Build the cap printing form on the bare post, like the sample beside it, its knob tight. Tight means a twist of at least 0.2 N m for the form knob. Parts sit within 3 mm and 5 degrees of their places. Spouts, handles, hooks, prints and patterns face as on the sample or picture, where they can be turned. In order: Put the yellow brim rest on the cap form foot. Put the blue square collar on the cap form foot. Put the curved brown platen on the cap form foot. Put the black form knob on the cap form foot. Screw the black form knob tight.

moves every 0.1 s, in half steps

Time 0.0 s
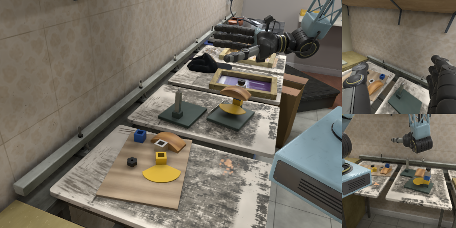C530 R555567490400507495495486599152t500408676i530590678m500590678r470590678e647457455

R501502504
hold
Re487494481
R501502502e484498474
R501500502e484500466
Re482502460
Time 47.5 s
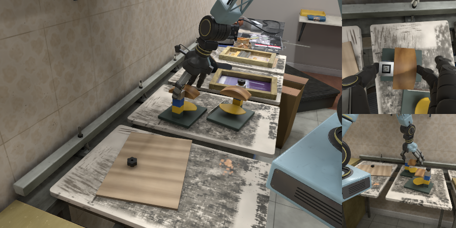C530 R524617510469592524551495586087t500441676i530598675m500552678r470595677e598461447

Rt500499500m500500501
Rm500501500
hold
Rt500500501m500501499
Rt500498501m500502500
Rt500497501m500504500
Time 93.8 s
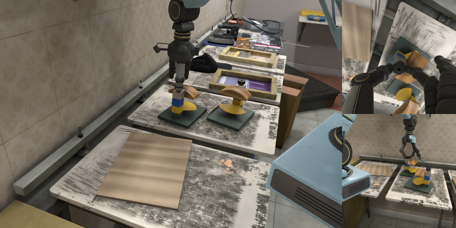C530 R519610504500600500502500600025t500475675i530597675m500523677r470598675e578466438

R503510503498556501500i500498501r500497501
R503510501499572498500
R503510501499570498500
R503510501500546500500
hold
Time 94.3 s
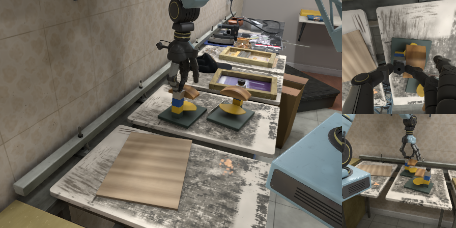C530 R519610504500600501550500586025t500475675i530595676m500523677r470595676e574466434

hold
hold
R503510501497518499500
R503510501497534499500
R503510501498542501500
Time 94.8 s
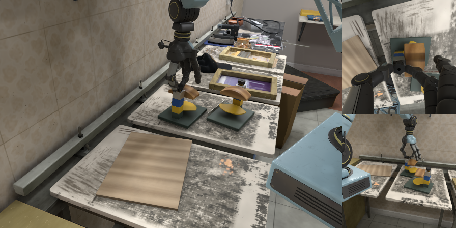C530 R519610504500600500562500579025t500475675i530595676m500523677r470595676e573466434

R503510501500540500500
R503510501500528500500
hold
hold
R503510501497520499500
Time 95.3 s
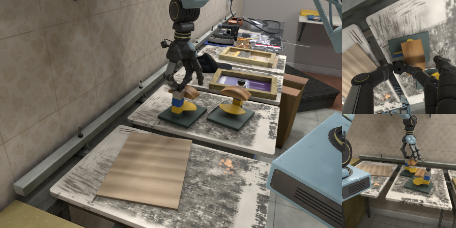C530 R519610504500600501573500568025t500475675i530595676m500523677r470595676e572466432

R503510501497538499500
R503510501498546501500
R503510501500544500500
R504510501500532500500
hold
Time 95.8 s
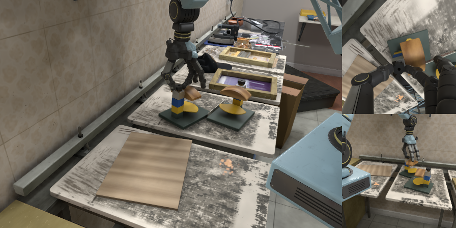C530 R519610503500600501589500545025t500475675i530595676m500523677r470595676e569467430

hold
R503504501t500519493m500471488
R503498501t500507498m500490497
R503492501t500499500m500500501
R504486501501504504500m500501500
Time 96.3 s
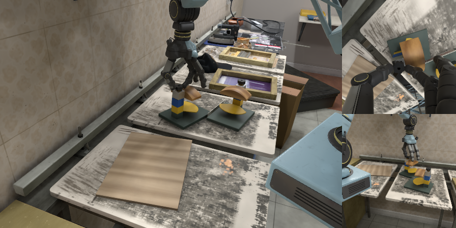C530 R519609503500600501590500544028t500473676i530595676m500524678r470595676e569467429

R504474501507504508500t500500499
R506462498510502511500t500500499m500500499
R508452493514502514500t500497500i500508496m500503500r500508496
R517446488517502517500t500492501i500517491m500508501r500519490
R530448477517500519500t500489501i500520488m500511501r500520488
